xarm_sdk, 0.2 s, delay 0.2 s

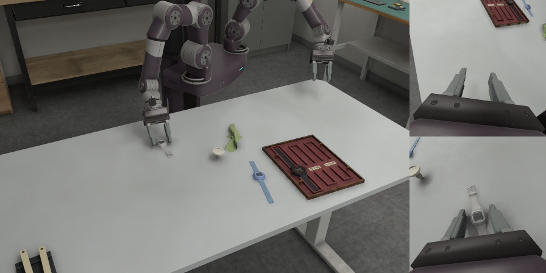R 122 -539 18, 56 -44 -70, -62 -79 0, 52. L 520 119 112, 31 -63 -71, -89 -45 0, 52. Base. Camera 890 -1516 869, -42 71 -56, 86 51 1
right.set_servo_cartesian([122.4, -538.7, 18.4, 179.8, -45.3, -38.1])
right.set_gripper_position(473)
left.set_servo_cartesian([519.6, 119.0, 112.5, 179.6, -44.8, -63.0])
left.set_gripper_position(466)
base.move(0.0, 0.0, 0.0)

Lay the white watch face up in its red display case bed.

right.set_servo_cartesian([122.8, -539.2, 20.6, 179.6, -44.9, -37.9])
left.set_servo_cartesian([519.6, 118.1, 112.7, 179.6, -44.7, -63.0])
base.move(0.1, 0.2, 0.0)
